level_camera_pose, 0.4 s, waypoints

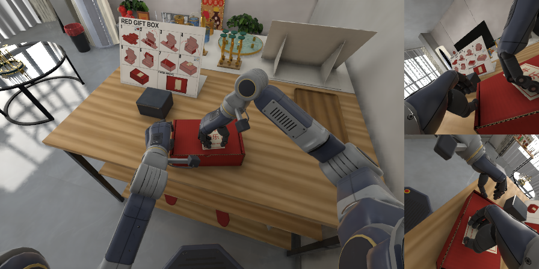R 44 498 350, 18 98 -7, -98 18 8, 29, tips 15 24 124, 21 69 126, 5 68 126, -13 70 122, -28 72 109. L -107 495 379, 7 83 55, 15 54 -83, 22, tips 16 -32 122, 21 -69 125, 4 -69 125, -13 -69 121, -27 -72 109. Base. Head -3 52. Camera 594, 0 79 62, 100 0 0
R511624337518598493402518508029t500500500i500500500m500500500r500500500l500500500 L473624345507583555515554417022t500500500i500500500m500500500r500500500l500500500 B500500500 E500500

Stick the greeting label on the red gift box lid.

R509624347517598492402518505034m501510503r500501500l500501500 L473626345506584554515553417043t497522503
